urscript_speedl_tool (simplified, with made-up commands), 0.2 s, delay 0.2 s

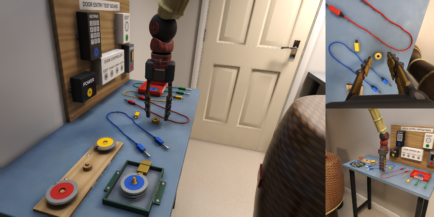R 4 325 653, 0 100 0, 100 0 -7, 50. Camera 372, 3 43 90, 100 -7 0

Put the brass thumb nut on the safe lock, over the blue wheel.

speedl(in_tool([-0.006, -0.003, -0.001, 0.00, 0.00, 0.00]), a=5)
rq_move(158)
